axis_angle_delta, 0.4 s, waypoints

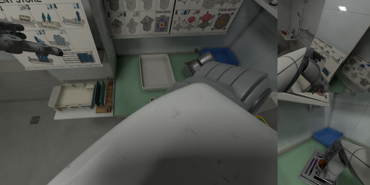R 239 -797 124, 40 -10 -91, -32 -95 -4, 26, tips 14 21 134, 17 77 135, 7 48 68, -11 46 60. L 403 -20 634, 27 -76 -59, -94 -34 0, 104, tips 9 10 133, 25 -112 135, 7 -113 135, -11 -113 131. Base. Camera 100 -46 780, 35 -32 -88, -67 -74 0

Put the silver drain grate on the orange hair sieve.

right position: 0.0 0.0 0.0; rotation: 0.94 0.09 0.32 0.1; gripper: 3.5; thumb: -0.1 -0.5 0.0; index: 0.0 0.8 0.0; middle: 0.0 -0.1 0.6; ring: 0.0 -0.2 0.8
left rotation: -0.72 -0.70 0.04 0.1
base: 0.0 0.0 0.0
